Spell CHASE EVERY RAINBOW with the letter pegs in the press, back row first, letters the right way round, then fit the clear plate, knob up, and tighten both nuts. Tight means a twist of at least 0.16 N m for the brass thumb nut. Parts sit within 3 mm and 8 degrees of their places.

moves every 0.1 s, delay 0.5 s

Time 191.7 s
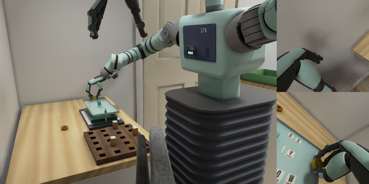C515 R446575510490599503401490490012t511527603i527554605m502549603e507525578 L493501357500600500592500540081t513510603i518411604m503410605e579477335

Rt500499500i504499500m500500499
Rt500499500i503500500m500501500
Rt501498500i503501500m500502500
Rt501498500i502501499m500503500
Rt502494501i499504500m500507501
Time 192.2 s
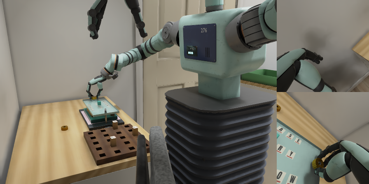C515 R446576510490599503401490491014t511527603i521557606m502550604e506526578 L493501357500600500592500540081t513510603i518411604m503410605e579477335

Rt503492501i497503500m501508501
Rt505492502i495502500m501508501
Rt505492502i494500500m502503501
R501499500t505493502m502500500
R501496500t505493501i497499500
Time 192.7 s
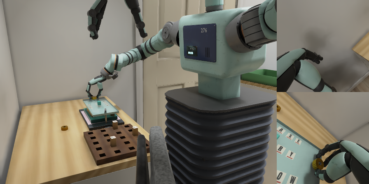C515 R446576510490599503401491492018t509525603i526558605m501554604e506526577 L493501357500600500592500540081t513510603i518411604m503410605e579477335

R501493500t504494501
R500490500t501499500
R499489501499497500500t498503500
R500493501500481500500t497504500
R501498501500464499500
